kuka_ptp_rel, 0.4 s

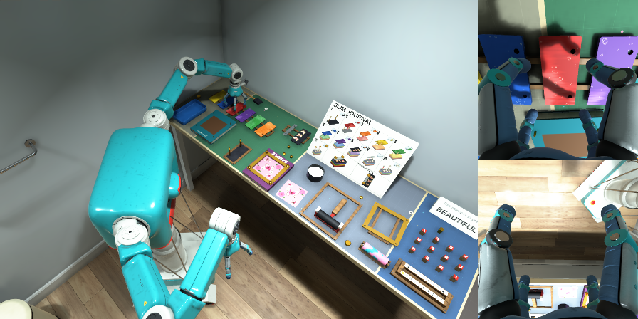R joints 90 84 -56 123 115 -101 -27, 352 -300 248, 1 -1 -100, 0 100 -1, 126, tips 0 -73 123, 72 0 123, 0 72 123, -72 0 123. L joints 93 91 -123 64 -56 66 -25, 405 682 55, -1 0 -100, 100 -6 -1, 92, tips 0 53 123, 52 0 124, 0 -52 124, -53 0 123. Torso joints 367. Base. Camera 379 -676 1194, 2 63 -77, 100 -4 -1

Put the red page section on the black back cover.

R: PTP_REL {A1 0.08, A2 -0.07, A3 0.03, A4 -0.08, A5 0.05, A6 -0.08, A7 0.03}
L: PTP_REL {A1 -4.15, A2 -2.38, A3 0.38, A4 -1.32, A5 1.70, A6 -3.54, A7 -0.21}
L: GRIP(67.2)
L: SET_thumb({thumb_x 0.0, thumb_y -14.1, thumb_z 0.0})
L: SET_index({index_x -10.9, index_y 0.0, index_z 0.0})
L: SET_middle({middle_x 0.0, middle_y 10.9, middle_z 0.0})
L: SET_ring({ring_x 11.8, ring_y 0.0, ring_z -0.2})
